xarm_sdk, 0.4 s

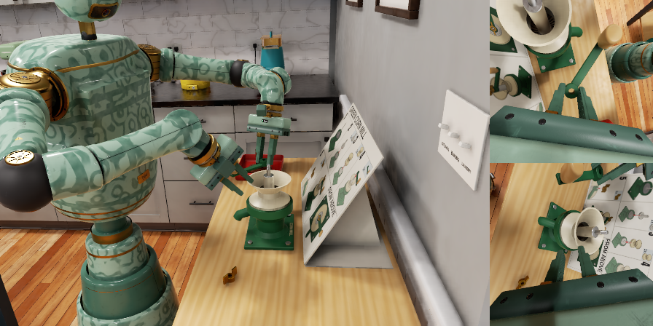R 487 -106 168, 40 50 -77, 51 57 64, 26. L 482 95 146, -7 -31 -95, -97 26 -1, 24. Base. Camera 770 -879 567, -31 87 -39, 95 31 -5
right.set_servo_cartesian([486.8, -106.5, 167.8, 140.0, -1.5, 139.6])
right.set_gripper_position(198)
left.set_servo_cartesian([481.8, 95.1, 145.9, -179.4, -18.7, -105.3])
left.set_gripper_position(185)
base.move(0.0, 0.0, 0.0)

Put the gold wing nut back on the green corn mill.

right.set_servo_cartesian([488.7, -143.0, 143.3, 151.1, -4.6, 127.7])
right.set_gripper_position(307)
left.set_servo_cartesian([494.4, 59.0, 187.4, -179.6, -18.9, -91.5])
left.set_gripper_position(109)
base.move(0.0, -0.1, 0.0)
